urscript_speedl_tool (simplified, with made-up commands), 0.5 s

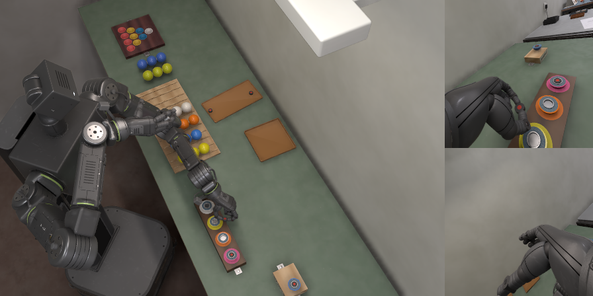R -221 1144 844, 35 28 89, 93 4 -38, 81, tips 13 -10 103, 18 89 104, 3 90 105, -11 90 102, -24 88 86. L -45 1663 724, -8 92 -38, -98 -1 17, 7, tips 16 -25 91, 15 -51 92, 5 -37 56, -8 -35 51, -18 -34 46. Base. Camera 1729, -3 85 52, 100 3 0

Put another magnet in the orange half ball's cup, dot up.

right: speedl(in_tool([0.000, 0.000, -0.002, 0.00, 0.00, 0.00]), a=5)
right: rq_move(0)
right: set_thumb([0.000, 0.000, 0.000])
right: set_index([0.000, 0.000, 0.000])
right: set_middle([0.000, 0.000, 0.000])
right: set_ring([0.000, 0.000, 0.000])
right: set_little([0.000, 0.000, 0.000])
left: speedl(in_tool([0.047, -0.004, 0.071, 0.00, 0.00, 0.00]), a=5)
left: rq_move(255)
left: set_thumb([0.000, 0.000, 0.000])
left: set_index([0.000, 0.001, -0.002])
left: set_middle([0.000, 0.000, 0.000])
left: set_ring([0.000, 0.000, -0.002])
left: set_little([-0.001, 0.000, -0.002])
set_base([0.000, 0.000, 0.000])
